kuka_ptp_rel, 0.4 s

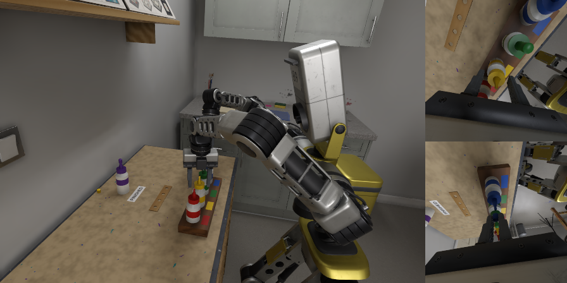R joints 113 61 -89 110 -55 84 -37, 384 -175 1066, 0 46 -89, -100 0 0, 12. L joints 133 2 -121 88 -43 71 165, 405 -27 1010, 0 0 -100, -98 -18 0, 51. Torso joints 350. Base. Camera 362 685 1481, 1 -91 -40, -100 -4 6

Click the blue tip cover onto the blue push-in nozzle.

R: PTP_REL {A1 0.64, A2 0.94, A3 -2.70, A4 1.67, A5 -0.40, A6 -2.13, A7 -0.60}
R: GRIP(0.4)
L: PTP_REL {A1 0.04, A2 0.01, A3 0.07, A4 -0.13, A5 0.06, A6 0.17, A7 -0.06}
SET_torso({t1 -1.1})
